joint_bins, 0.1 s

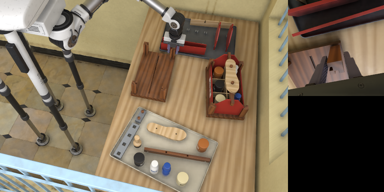R joints -69 107 111 92 73 69 -107, 732 241 81, 0 0 -100, 100 0 0, 36. Torso joints 608. Base. Camera 804 -803 1279, -12 51 -85, 98 22 0

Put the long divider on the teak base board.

127 132 124 129 124 131 129 94 128 128 128 128
